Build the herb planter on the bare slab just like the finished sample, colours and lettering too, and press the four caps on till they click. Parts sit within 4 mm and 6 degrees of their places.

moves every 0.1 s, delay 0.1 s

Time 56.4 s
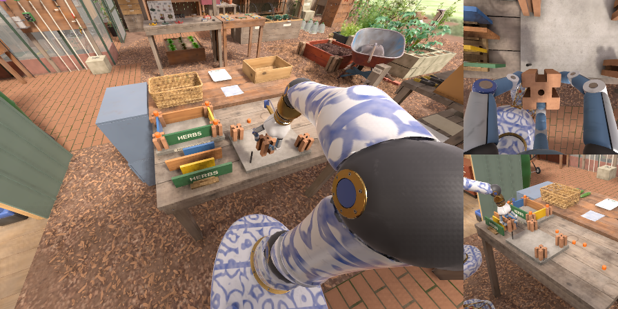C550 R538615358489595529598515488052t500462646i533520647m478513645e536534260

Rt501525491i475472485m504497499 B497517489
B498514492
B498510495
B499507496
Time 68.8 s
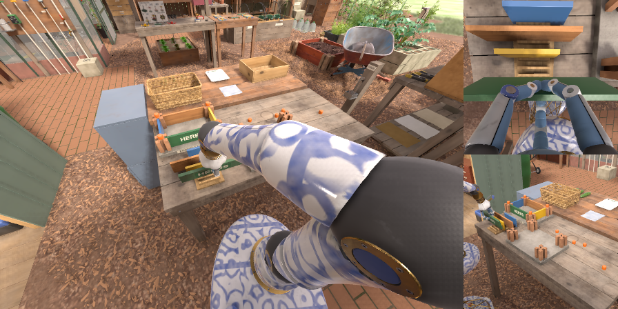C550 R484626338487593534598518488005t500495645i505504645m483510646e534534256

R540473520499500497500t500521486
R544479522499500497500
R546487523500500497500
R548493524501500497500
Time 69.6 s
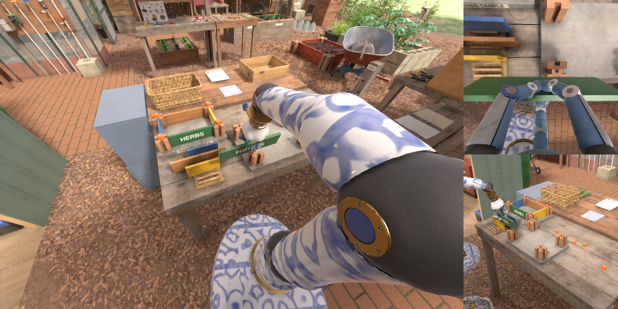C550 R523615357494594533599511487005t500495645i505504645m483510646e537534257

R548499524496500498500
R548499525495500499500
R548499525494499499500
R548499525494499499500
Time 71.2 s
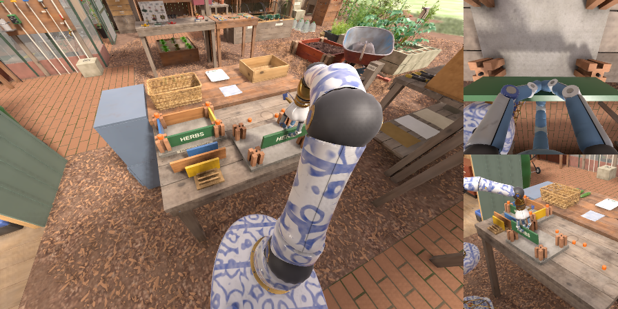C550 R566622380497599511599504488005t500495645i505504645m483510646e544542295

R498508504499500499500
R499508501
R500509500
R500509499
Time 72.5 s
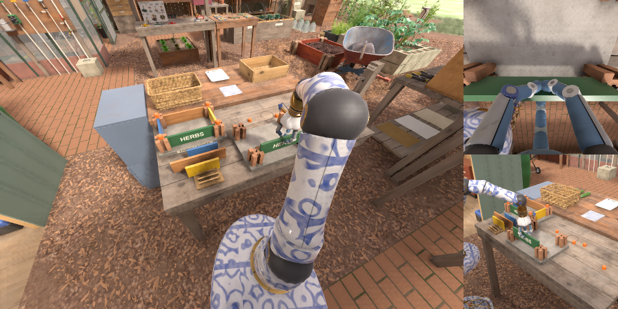C550 R565636381498600509599503488005t500495645i505504645m483510646e544545301

R500520500
R501511500
hold
R500500500
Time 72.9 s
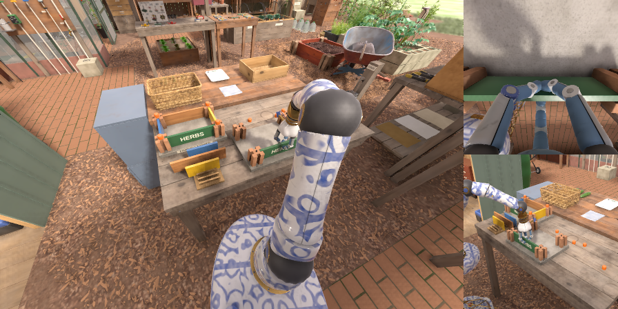C550 R565644381498600509599503488005t500495645i505504645m483510646e545547304

Ri475485479
R500500500500501500500
Rt500511492i484490487m521488487
Rt500494499i502500497m507496496
Rt500482501i515508501m497502500
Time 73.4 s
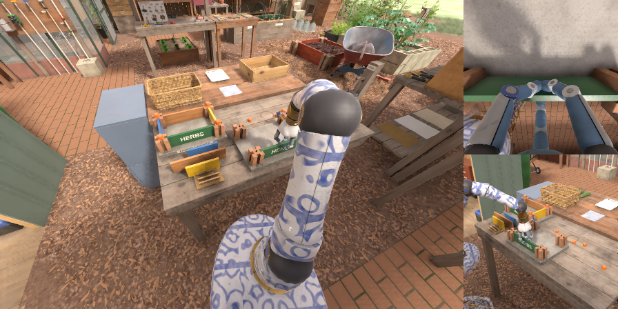C550 R565644381498600509599503487005t500495645i505504645m483510646e545547304

Rt500482501i516510502m495503500
Rt500484502i515510503m495503501
Rt500494501i507505502
Ri502501500m499501500
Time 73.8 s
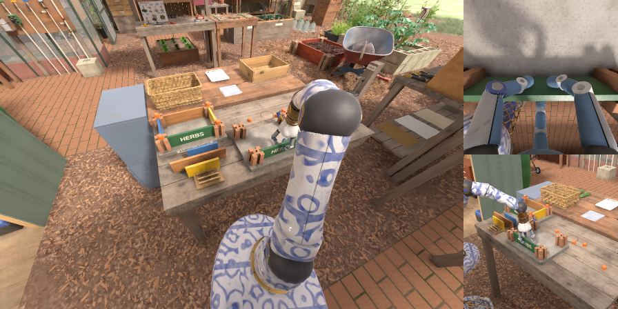C550 R565645381498600509599503487031t500476646i520511646m479512646e545547304

Rt500501500
hold
hold
R497486497501500500500t500498500i502501500m499501500
R491473493503500501500
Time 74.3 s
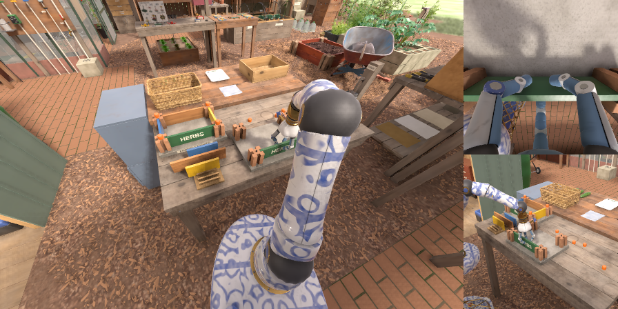C550 R565644381498600509599503487034t500475647i522512646m478513646e545547304

R475471487506500501500
R460477483509500502500m499500500
R452480482511500503500
R451481481512500503500
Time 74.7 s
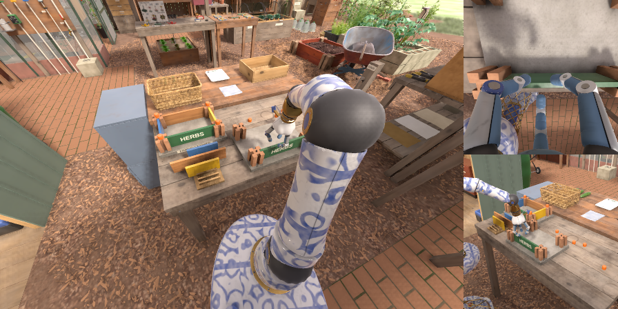C550 R553633376496598520599506488038t500473647i523513646m477513646e541540291

R451484481510500502500
R450488480508501502500
R448494481505501502500
R448498481
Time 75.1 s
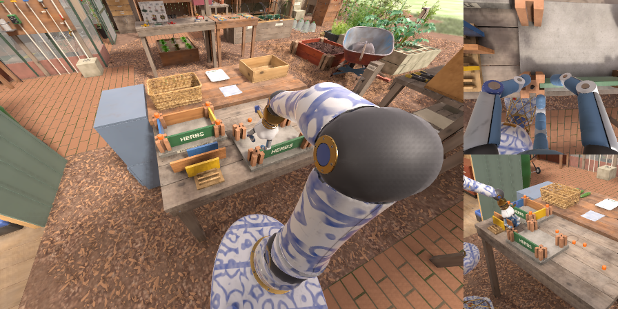C550 R531626368494594535599511488038t500473647i523513646m477513646e537535273

R449500482
R448500482499500501500
R448501481498500502500
R448503482498500502500
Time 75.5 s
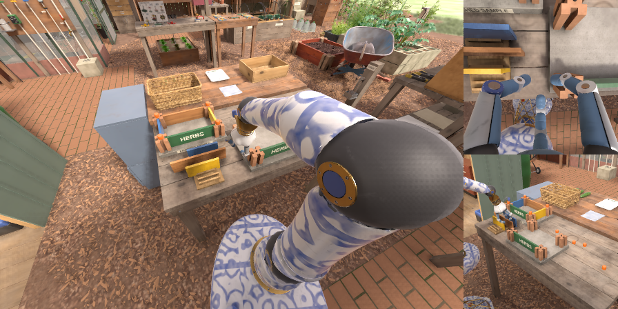C550 R508626360493593535598512488038t500473647i523513646m477513646e535534267

R448507482499500502500
R449510482500500503500
R451512483500500503500
R453512484501500503500
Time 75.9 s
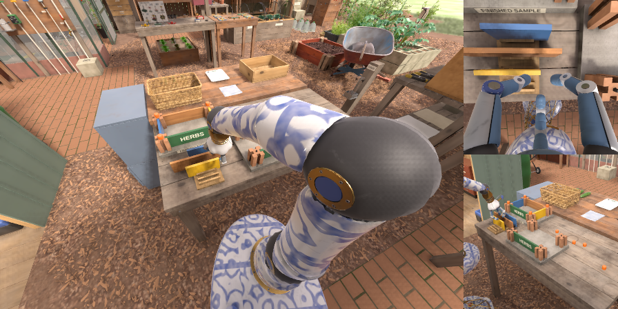C550 R486629352490594534598515487038t500473647i523513646m477513646e533535268

R461510487501500503500
R473507489501500502500
R486504494
hold
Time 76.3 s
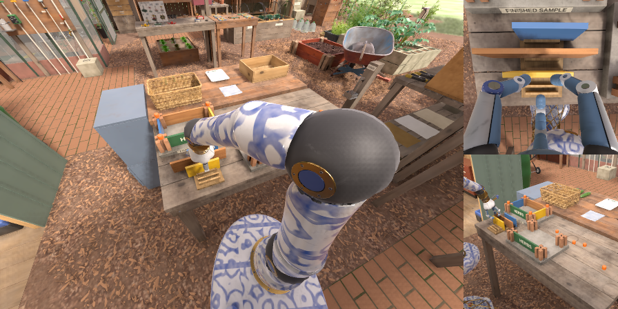C550 R471633347487593535598518488038t500473647i523513646m477513646e529536273

hold
hold
hold
R498507507
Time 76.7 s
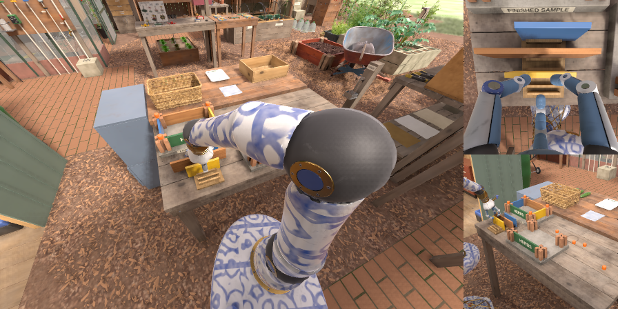C550 R470634347487593535598518488038t500473647i523513646m477513646e528536273

R495515514500500501500
R495521515
R497521511
R498520505
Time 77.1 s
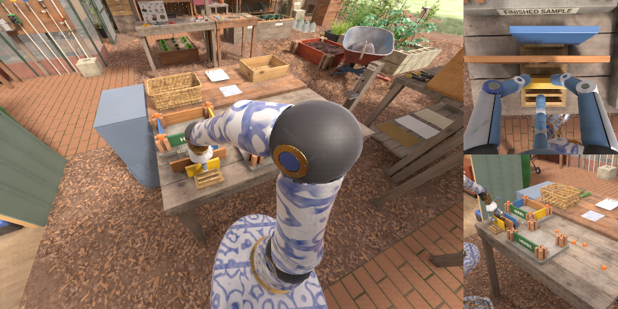C550 R469640351486593535597519488038t500473647i523513646m477513646e525537279

R499517502
R500510500
hold
hold
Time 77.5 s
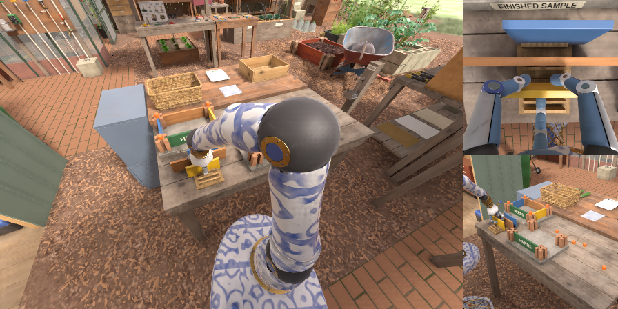C550 R468646352486593535597519488038t500473647i523513646m477513646e523539283

Rt500503500i498499500m502499500
Rt500505500i496498500m504498500
Rt500505500
Rt500505500i496498500m504498500
Rt500505500i496498500m504498500
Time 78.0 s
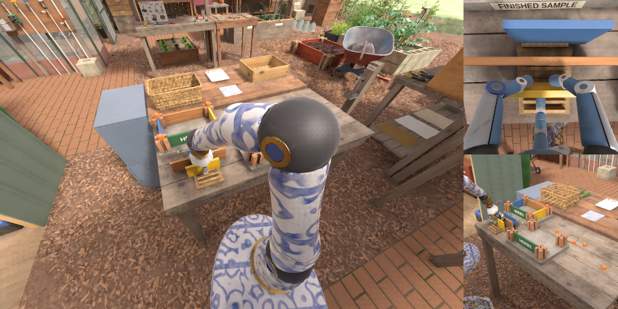C550 R468646352486593535597519488031t500477647i521512646m479512647e523539283

Rt500505500i496498500m504498500
Rt500505500i496498500m504497500
Rt500505500i496498500m501500500
Rt500506500i496498501
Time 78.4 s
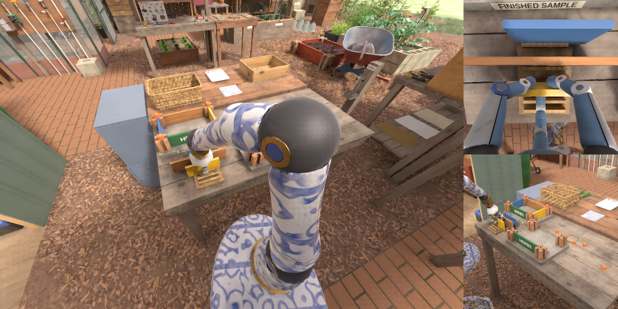C550 R468646352486593535597519488022t500482647i516510646m482510647e523539283

Rt500506499i496498500m500500499
Rt500506499i496497500
Rt500506500i495497500
Rt500505500i496497500
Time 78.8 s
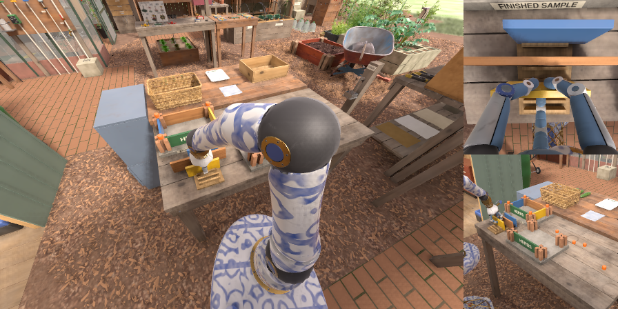C550 R468646352486593535597519488016t500488647i512507647m481511647e523539283

Rt500506500i495497500m501499500
Rt500505499i495497500
Rt500503498i498499499m502499499
Rt500505496i495497496m506496497
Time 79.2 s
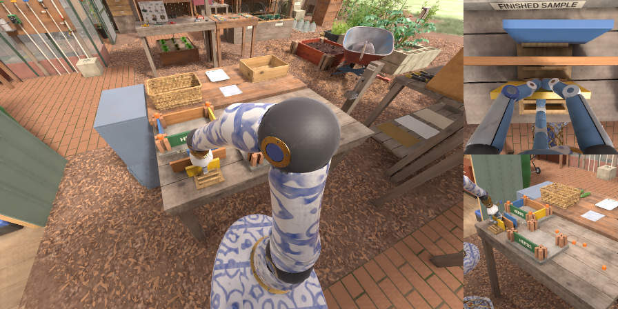C550 R468646352486593535597519488010t500492648i508504648m480512647e523539283

Rt500508495i491495493m511493495
Rt500510495i489494493m513492494
hold
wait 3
R501500500
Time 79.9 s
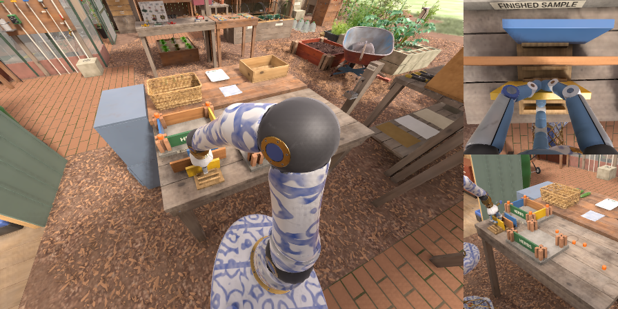C550 R468646352486593535597519488007t500494646i506504646m481511646e523539284

hold
R501500499
hold
R500500499
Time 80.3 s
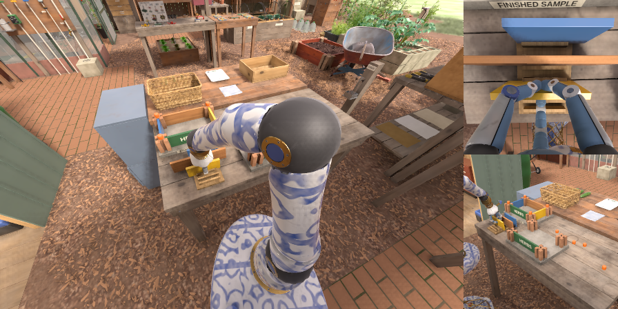C550 R469647352486593535597519488007t500494646i506504646m481511646e523539283

R500500499
hold
R500499499
R501499499
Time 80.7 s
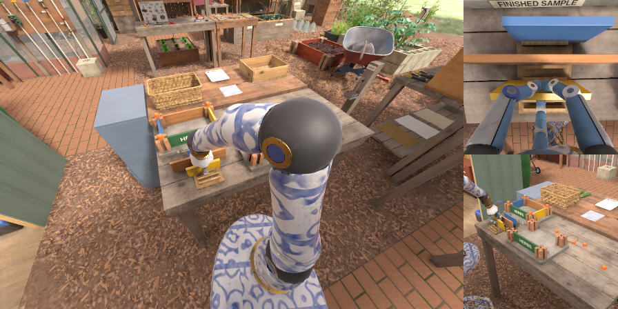C550 R469647351486593535597519488007t500494646i506504646m481511646e523539283

hold
hold
R500500500
hold
R500498499
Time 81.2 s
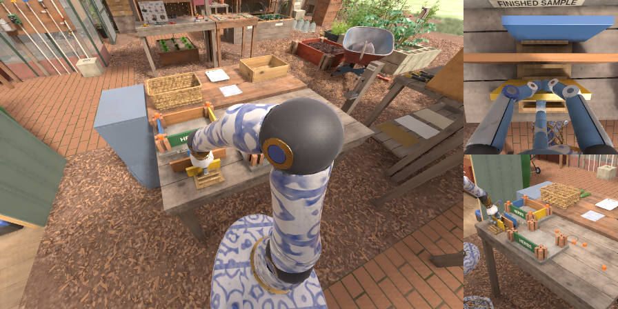C550 R469646351486593535597519488007t500494646i506504646m482511646e523538283

R500491498
R501483496
R503478493
R504476491
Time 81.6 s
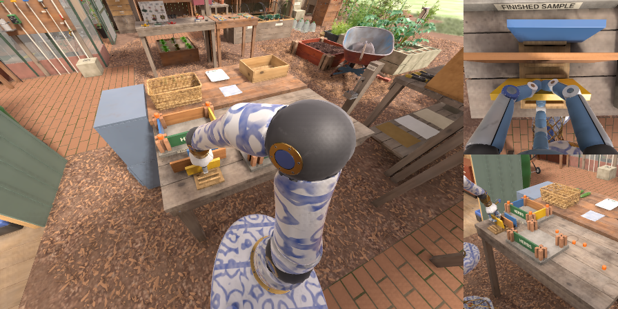C550 R469642350486593535597519488007t500494646i506504646m482511646e524538280

R505478490
R504482491
R502489494
hold
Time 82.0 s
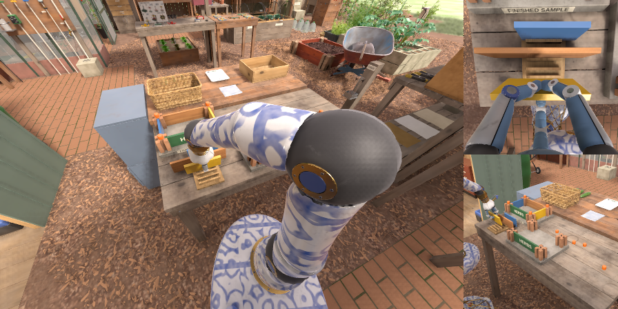C550 R471633346486593535597519488007t500494646i506504646m482511646e529535272

hold
hold
R513494503499504500500t500514492i484490488m518489490
R526487507498509501500t500521486i475485479m527484482
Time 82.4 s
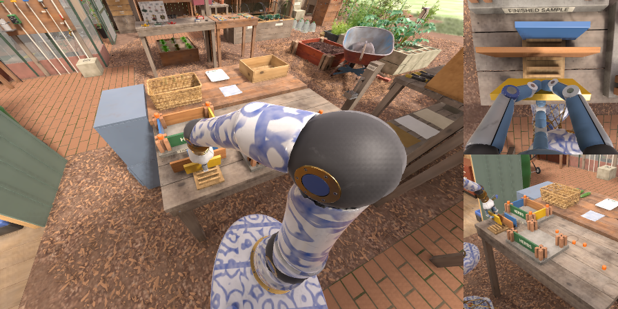C550 R471632346486593535597519487007t500494646i506504646m482511646e529535271

R537482509498513502500t500521485i474484478m528483481
R543480511498515502500
R545478512498517502500
R546477512498517501500
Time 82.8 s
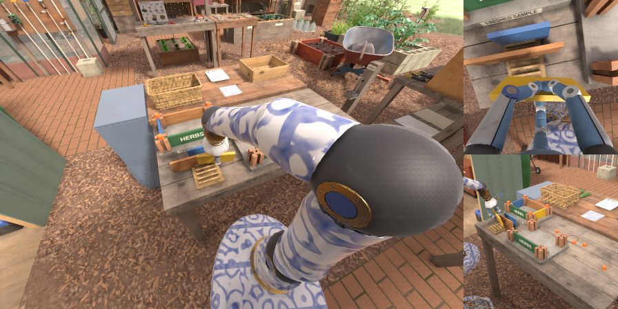C550 R488625350491593535592521468005t500496645i505504645m482510646e533534265

R547480512498517501500
R548483513498517503500
R549488514499518504500
R550492513500518504500
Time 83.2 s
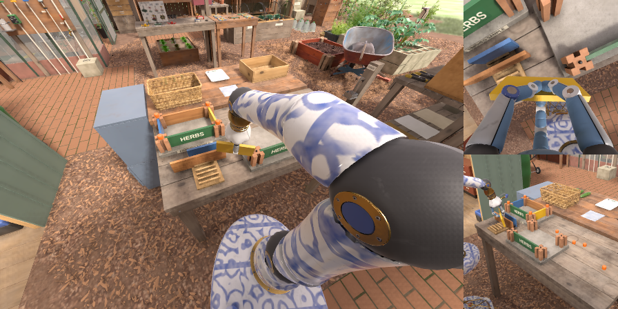C550 R509616356495594534580524445005t500496645i505504645m482510646e536534260

R550496513501517504500
R550499513502517504500
R550500513501517504500
R550500513499517505500
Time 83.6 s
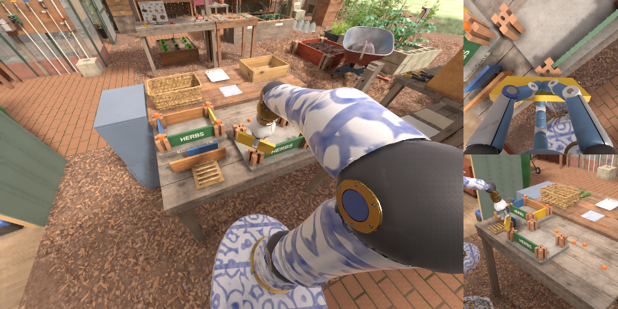C550 R530615361498593536561530427005t500496645i505504645m482510646e538534260

R550499514498518505500
R549500514498518504500
R548501513496517502500
R547501513495517501500
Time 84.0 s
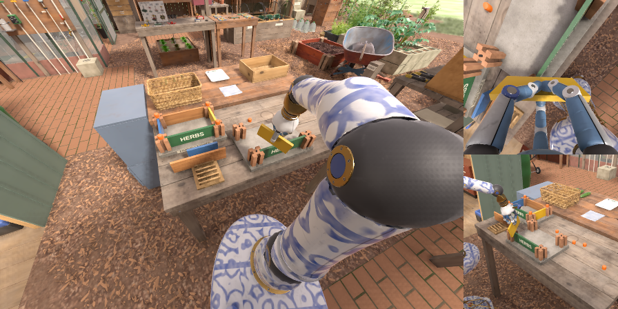C550 R552615367500594533538530413005t500496645i505504645m482510646e539534267

R546502513494517499500
R544503513493517498500
R543503513493516497500
R542504513493516497500
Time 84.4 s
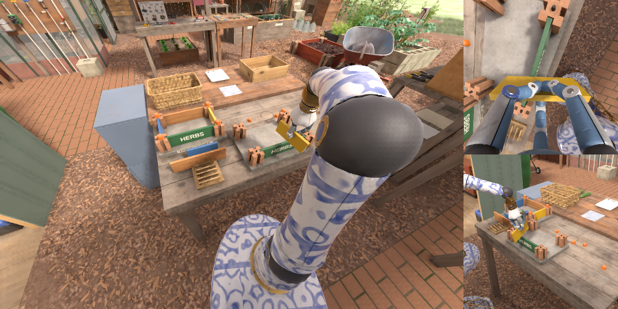C550 R572617372507597522515521403005t500496645i505504645m482510646e541537281

R541504511493516496500
R539503511493515497500
R532502509494512498500
R523502507496508498500
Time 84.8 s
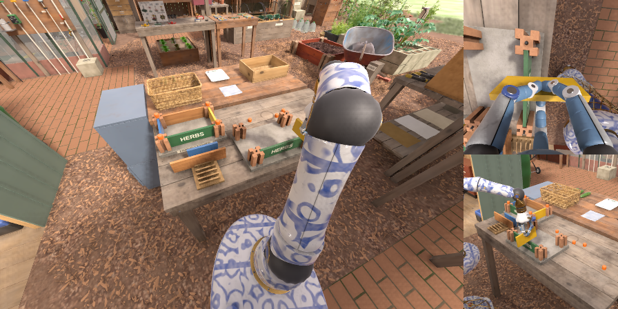C550 R590618376515599509493510401005t500496645i505504645m482510646e545542296

R511501504498504498500
R503500501
hold
hold
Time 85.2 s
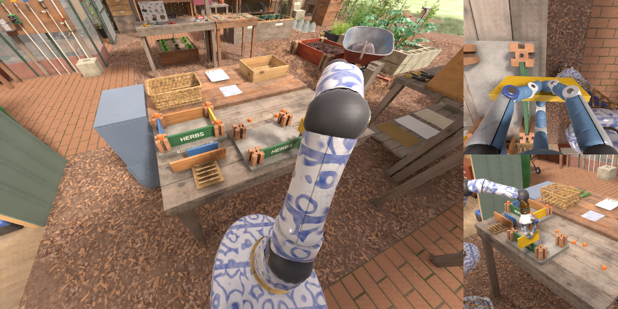C550 R594619378517598505488507401005t500496645i505504645m482510646e546546302

hold
B506502500
B515505500
B525508500
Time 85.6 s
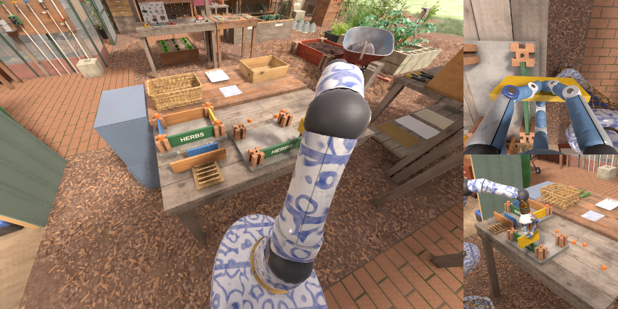C550 R594619378517598506488508401005t500496645i505504645m482510646e546546302

B532510500
B536511500
B536511500
B532510500
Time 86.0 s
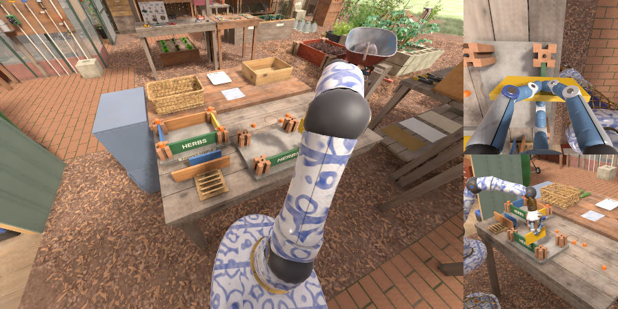C550 R594619378517598506488508401005t500496645i505504645m482510646e547546300

B526508500
B518505500
hold
hold
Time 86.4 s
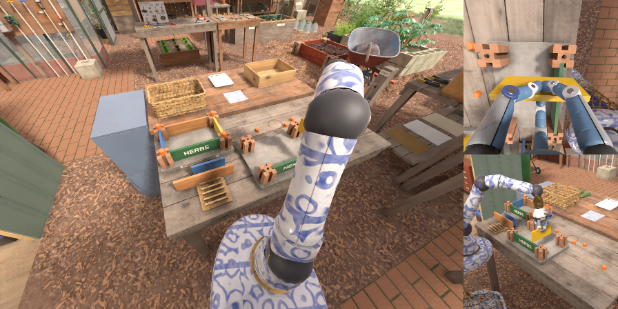C550 R594619378517598505488507401005t500496645i505504645m482510646e547546301

hold
hold
hold
hold
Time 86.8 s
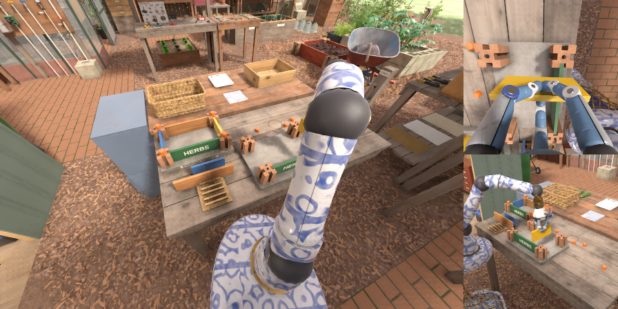C550 R594619378517598505488507401005t500496645i505504645m482510646e546546302

R506499513
R512499527
R514500531
R511500525501501501500
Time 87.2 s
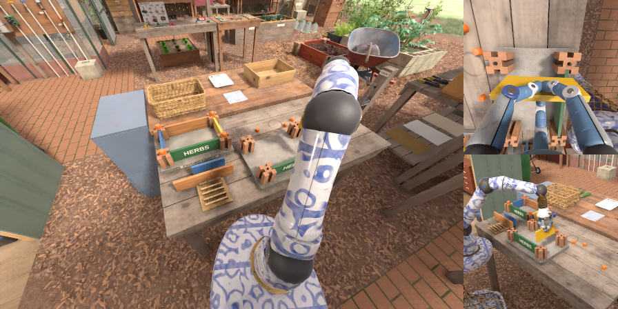C550 R597619385517598505488507401005t500496645i505504645m482510646e548549307

R506499514
R502500505501500500500
hold
hold
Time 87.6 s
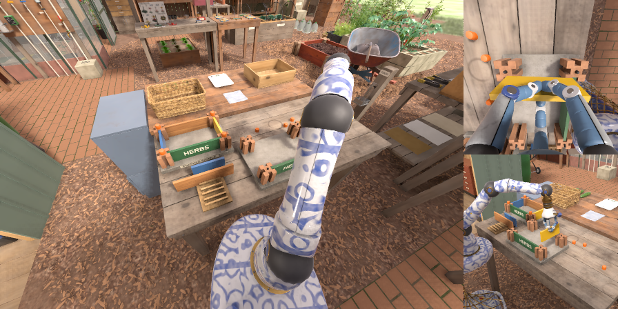C550 R600619390516599506488508401005t500496645i505504645m482510646e552555314

R505504502499498501500
R509508503497497503500
R510510503497497504500
R507509502497497504500
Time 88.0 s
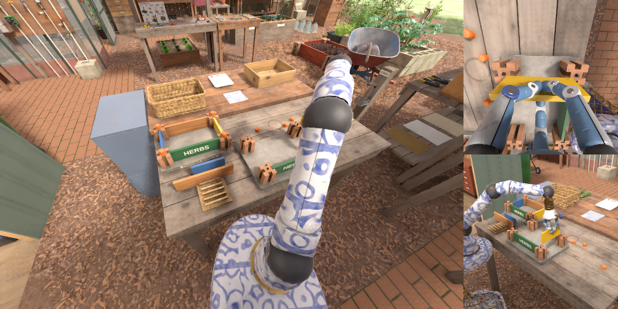C550 R602621391513599504490505401005t500496645i505504645m482510646e554557316

R503508501
R502509501
R500510500
R500510500
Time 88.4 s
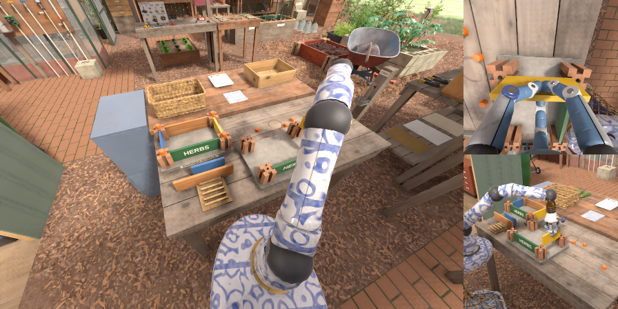C550 R603625391510599502492503400005t500496645i505505645m482510646e557561319

R500506500
hold
hold
R500511500
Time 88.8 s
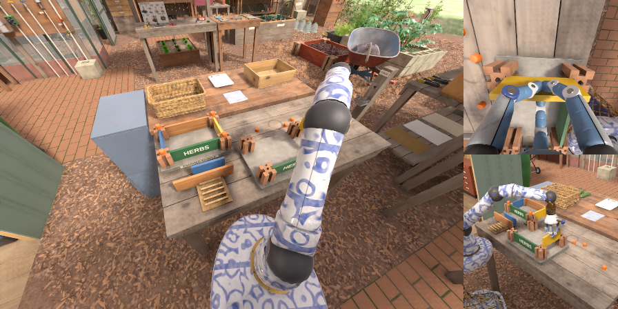C550 R603628391510599502492503400005t500496645i505504645m482510646e556561319

R499522500
R499529500
R499530500
R500527500
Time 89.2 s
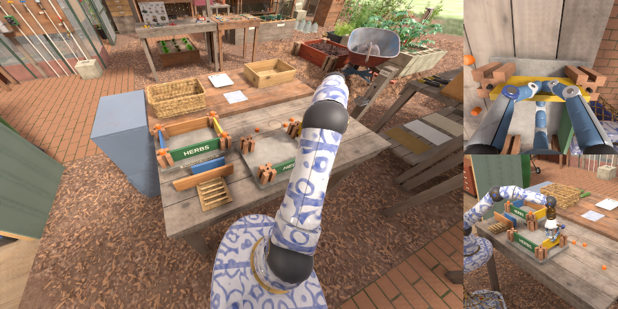C550 R603637391510599502492503400005t500496645i505505645m482510646e556562320

R500521500
R500511500
hold
hold
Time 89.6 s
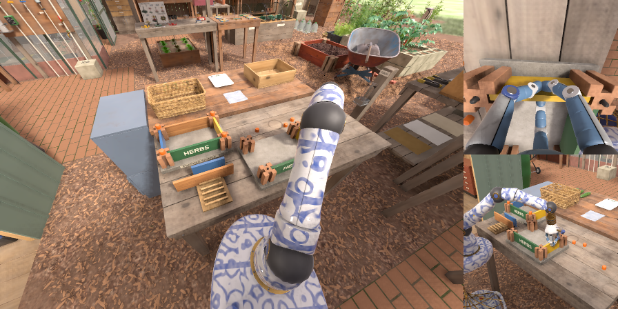C550 R603645391510599502492503400005t500496645i505505645m482510646e556563321

R500500500t500517489i479486482m525485484
Rt500502496i493494493m515492492
Rt500486501i510504500m501499499
Rt500480502i517508502m496503501
Rt500481502i516510503
Rt500489501i511507502m496503501
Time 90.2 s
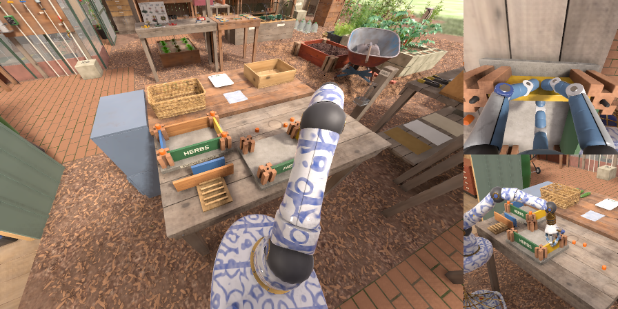C550 R603645391510599502492503400017t500484646i512506645m481510646e556563321

Rt500497500i504503500
Rt500501500m499500500
hold
hold
R498485499t500498500i502501501m499501500
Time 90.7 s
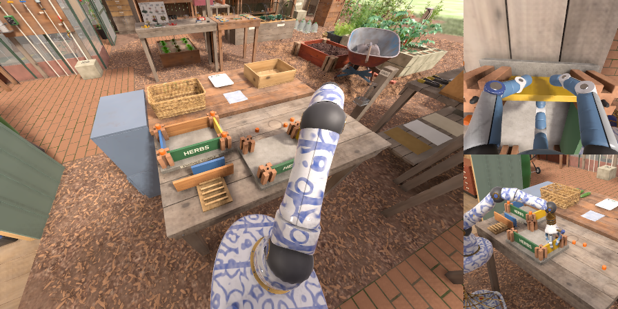C550 R603645391510599502492503400034t500475647i522513646m478513647e556563321

R495472498501499500500
R483473492504494499500i501501500
R470481485506489499500
R459489480507486499500
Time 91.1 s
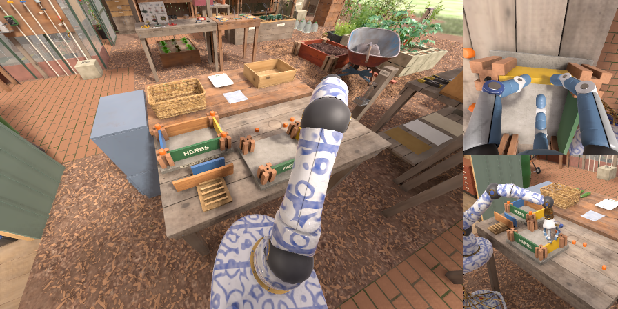C550 R598636389511599507498507400038t500473647i523514647m477513647e553558317

R455497478508485498500
R453501477508484498500
R452501477508484498500
R452501477507484498500
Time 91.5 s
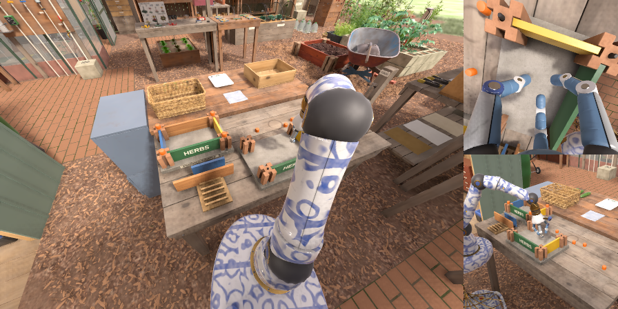C550 R579634381511597521521519404038t500473647i523514646m477513647e544544299

R452501476506484498500
R452500477504484498500
R451500477503484498500
R451501477502484498500
